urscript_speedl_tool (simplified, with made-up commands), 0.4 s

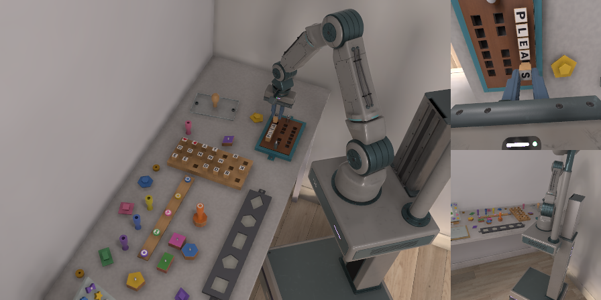R 263 1332 1349, 0 100 0, -93 0 38, 18. Base. Camera 1413, 4 75 66, 100 -5 0

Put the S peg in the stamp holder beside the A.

speedl(in_tool([-0.002, 0.000, 0.023, 0.00, 0.00, 0.00]), a=5)
rq_move(255)
set_base([0.000, 0.000, 0.000])
